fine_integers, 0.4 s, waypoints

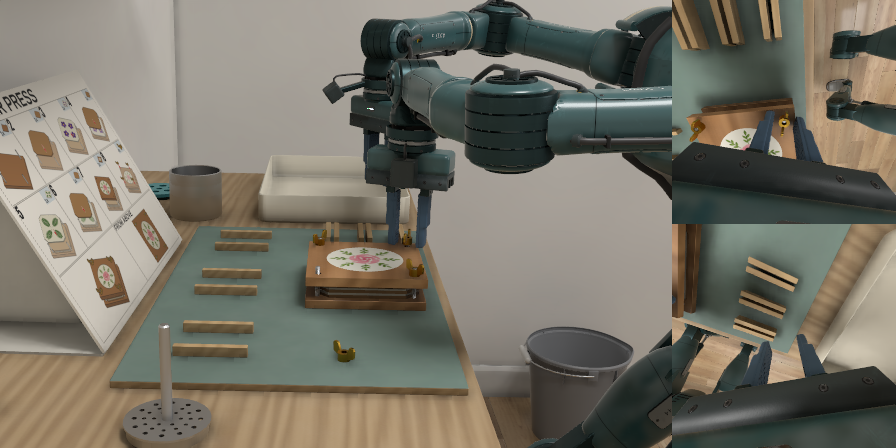R 457 -241 109, 0 0 -100, 58 -82 0, 36. L 427 -55 65, 0 1 -100, -94 33 0, 28. Base. Camera 530 1041 392, 0 -96 -27, -100 0 2
45654,-24126,10856,29925,9491,8,3614,42736,-5486,6537,-18152,25527,91,2789,0,0,0

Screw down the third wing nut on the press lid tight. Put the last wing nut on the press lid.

45653,-23526,11056,29841,9751,11,2814,42736,-5486,7537,-18216,25535,117,2568,-5,-3,0
